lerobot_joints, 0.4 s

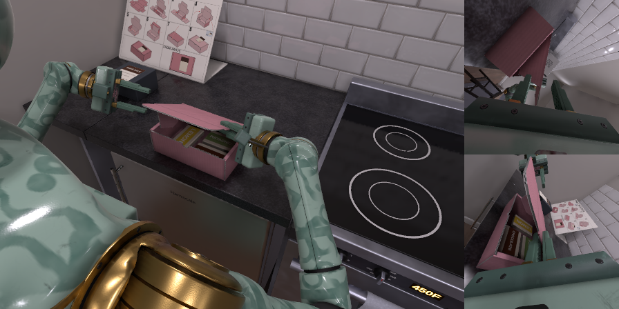R joints 33 34 -22 116 103 -60 97, 501 -79 126, 36 91 -20, 48 1 88, 6. L joints 27 26 1 112 120 -91 -80, 497 159 132, 32 -92 -22, 50 -3 87, 42. Torso joints 305. Base. Camera 14 -317 548, 67 30 -68, 43 -90 3
{"right_j1.pos": 32.6, "right_j2.pos": 34.4, "right_j3.pos": -22.0, "right_j4.pos": 116.0, "right_j5.pos": 102.9, "right_j6.pos": -59.8, "right_j7.pos": 97.5, "right_grip.pos": 6, "left_j1.pos": 27.5, "left_j2.pos": 26.3, "left_j3.pos": 1.1, "left_j4.pos": 111.7, "left_j5.pos": 119.5, "left_j6.pos": -90.5, "left_j7.pos": -80.4, "left_grip.pos": 38, "t1.pos": 305.5, "forward.pos": 0.0, "left.pos": 0.0, "turn_left.pos": 0.0}

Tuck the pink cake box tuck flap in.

{"right_j1.pos": 32.4, "right_j2.pos": 34.3, "right_j3.pos": -21.8, "right_j4.pos": 115.9, "right_j5.pos": 103.2, "right_j6.pos": -59.7, "right_j7.pos": 96.9, "right_grip.pos": 5, "left_j1.pos": 46.9, "left_j2.pos": 34.5, "left_j3.pos": -16.6, "left_j4.pos": 128.9, "left_j5.pos": 97.0, "left_j6.pos": -96.4, "left_j7.pos": -32.4, "left_grip.pos": 42, "t1.pos": 305.6, "forward.pos": 0.1, "left.pos": 0.0, "turn_left.pos": 0.0}
